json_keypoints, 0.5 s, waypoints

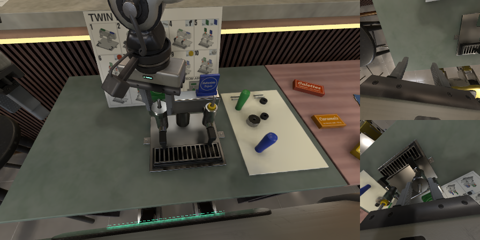R 339 18 162, 1 0 -100, 35 94 0, 41. L 321 274 210, 0 0 -100, -35 -94 0, 59. Base. Head -6 55. Camera 112 -7 428, 57 -6 -82, -10 -99 0
{"right": {"points": [338.9, 17.5, 282.2, 328.9, -10.9, 162.2, 350.0, 46.1, 162.3]}, "left": {"points": [321.6, 273.8, 329.7, 307.6, 236.4, 209.8, 335.0, 311.0, 209.7]}, "base": [0.0, 0.0, 0.000], "head": [-0.105, 0.961]}

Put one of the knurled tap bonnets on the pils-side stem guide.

{"right": {"points": [338.3, 17.8, 282.3, 312.9, 10.8, 162.3, 364.2, 24.8, 162.4]}, "left": {"points": [321.4, 273.8, 330.0, 307.5, 236.3, 210.0, 334.9, 310.9, 209.9]}, "base": [-0.1, 0.0, 0.000], "head": [-0.108, 0.960]}
